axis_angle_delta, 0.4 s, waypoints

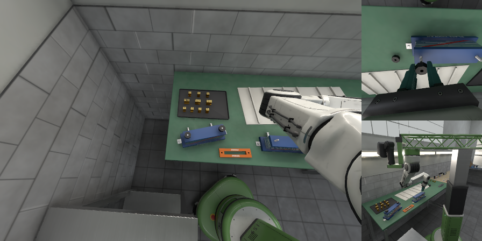R 227 -419 968, 26 -14 -96, 49 87 0, 29. Base. Head -37 66. Camera 490 159 1490, 33 -25 -91, -60 -80 0

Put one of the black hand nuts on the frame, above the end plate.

position: -0.2 0.2 -0.9; rotation: 0.79 -0.61 -0.09 0.1; gripper: 2.0
base: 0.0 0.0 0.0
